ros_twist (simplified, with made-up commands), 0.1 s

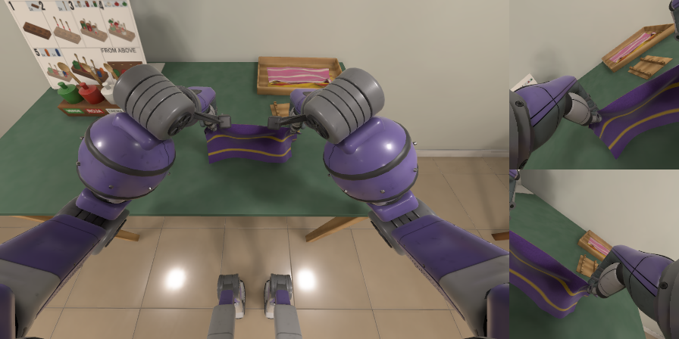R 476 -98 130, 18 -1 -98, 98 -2 18, 0, tips 14 37 125, 19 50 125, 5 51 127, -12 47 122. L 481 107 130, 18 0 -98, -98 3 -18, 0, tips 16 -40 125, 19 -53 126, 5 -49 126, -13 -47 122. Base. Head 0 60. Camera 161 0 451, 50 0 -87, 0 -100 0

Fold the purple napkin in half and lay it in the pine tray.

right_twist: {linear: {x: 0.017, y: -0.004, z: 0.044}, angular: {x: 0.00, y: -0.14, z: 0.02}}
right_gripper: {position: 0.000}
right_thumb: {thumb_x: 0.000, thumb_y: 0.000, thumb_z: 0.000}
right_index: {index_x: 0.000, index_y: 0.000, index_z: 0.000}
right_middle: {middle_x: 0.000, middle_y: 0.000, middle_z: 0.000}
right_ring: {ring_x: 0.000, ring_y: 0.000, ring_z: 0.000}
left_twist: {linear: {x: 0.017, y: -0.001, z: 0.046}, angular: {x: 0.00, y: -0.15, z: 0.00}}
left_gripper: {position: 0.000}
left_thumb: {thumb_x: 0.000, thumb_y: 0.000, thumb_z: 0.000}
left_index: {index_x: 0.000, index_y: 0.000, index_z: 0.000}
left_middle: {middle_x: 0.000, middle_y: 0.000, middle_z: 0.000}
left_ring: {ring_x: 0.000, ring_y: 0.000, ring_z: 0.000}
cmd_vel: {linear: {x: 0.000, y: 0.000}, angular: {z: 0.00}}
head: {pan: 0.00, tilt: 0.00}
